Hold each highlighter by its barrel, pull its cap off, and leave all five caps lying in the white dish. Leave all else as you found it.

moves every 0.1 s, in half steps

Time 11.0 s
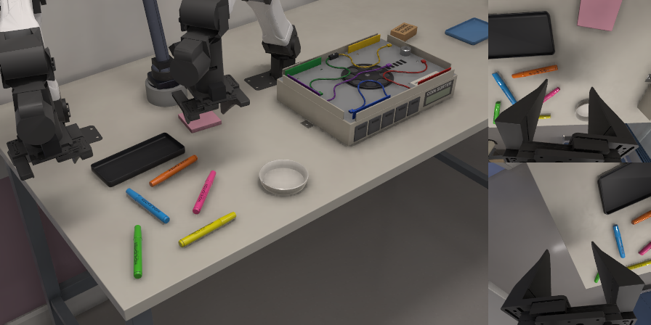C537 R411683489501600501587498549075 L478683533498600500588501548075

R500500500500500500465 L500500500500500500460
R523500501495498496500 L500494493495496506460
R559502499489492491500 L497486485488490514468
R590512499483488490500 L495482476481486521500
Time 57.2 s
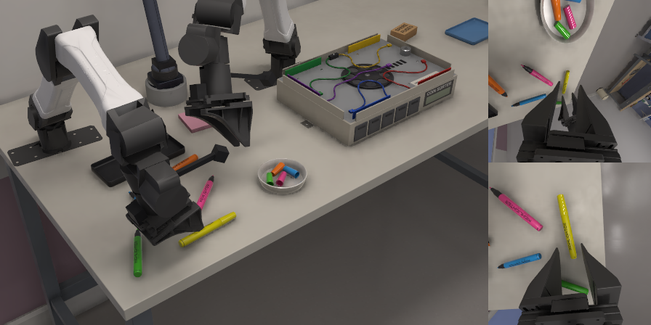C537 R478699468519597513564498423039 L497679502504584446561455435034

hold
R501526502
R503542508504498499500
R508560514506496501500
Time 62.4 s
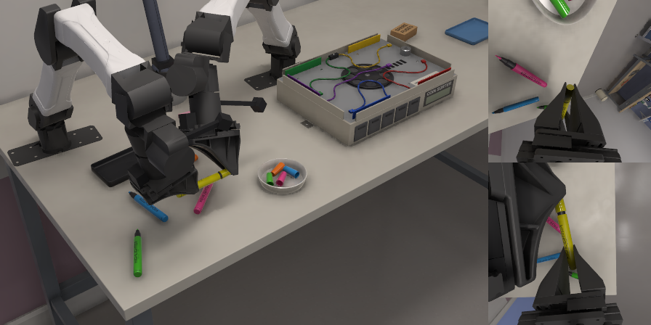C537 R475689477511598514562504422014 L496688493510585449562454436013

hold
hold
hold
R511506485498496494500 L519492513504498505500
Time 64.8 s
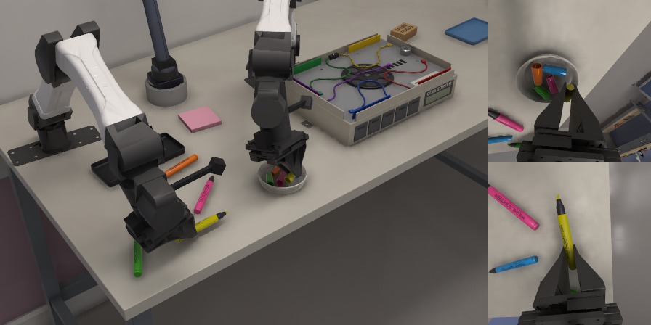C537 R477705469519597515564499423014 L524701505510596473581476447013

R515546511 L500548503502488496509
hold
L500532500500494497500
R514524509 L500524500
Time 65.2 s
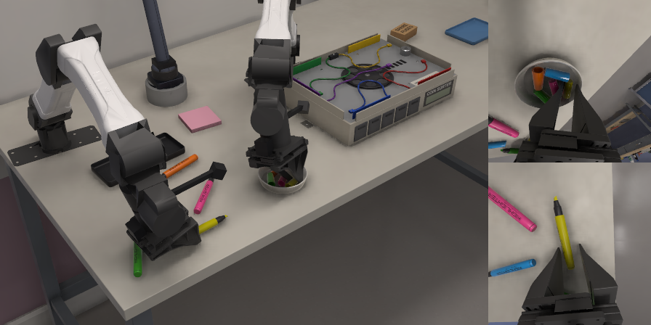C537 R477708469519597515564500423033 L524704506512596474584476451022

R518484504501502494500 L502482499496496498500
R517442503497502492500 L503436498492496499500
R498424511498500494500 L508408504
R476410522501498494500 L512388516
R461398531 L517384540494498499500
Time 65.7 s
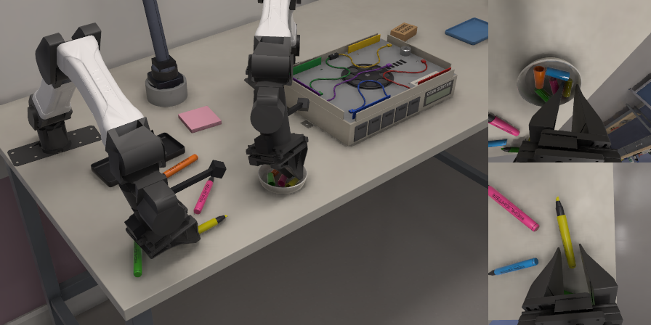C537 R476706469518597516564501423034 L524703506512596475584477451022

R447398539499498496516 L521392569500500500528
R432410549 L519410590503502500500
R423430554504498502500 L519436608508502501500
R422446549502498503500 L520456606511504502500
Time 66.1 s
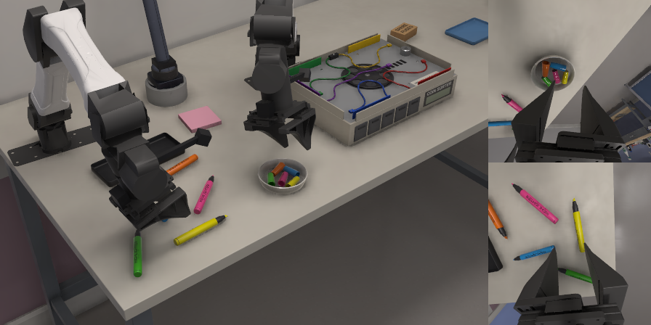C537 R469692474520597514564498423050 L526687514512595471584475453050

R430454543501496504500 L519466588510504503500
R449464532500496503500 L513472559
hold
R477486512
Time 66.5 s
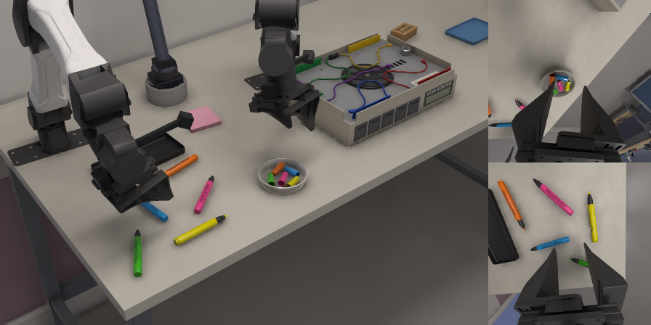C537 R463688478519597515564499423050 L528684523512596474584477452050

hold
hold
hold
hold
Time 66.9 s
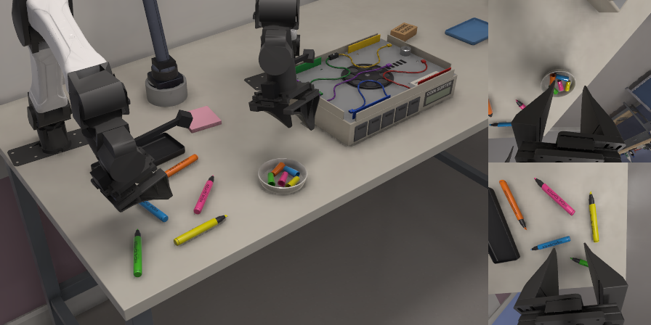C537 R462688479519597515564499424050 L528684523511596474584477451050

hold
hold
hold
hold
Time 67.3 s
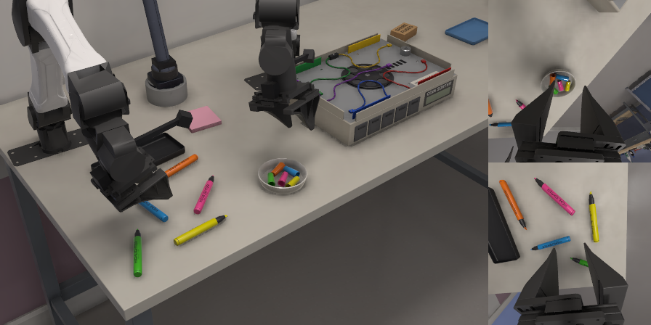C537 R462688479519597515564499424050 L528684523511596474584477451050

hold
hold
hold
hold
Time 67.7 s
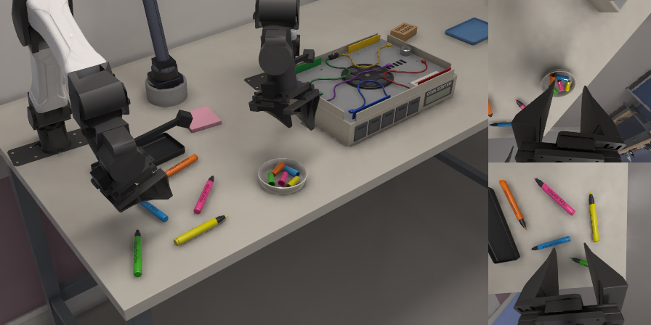C537 R462688479519597515564499424050 L528684523511596474584477451050

done
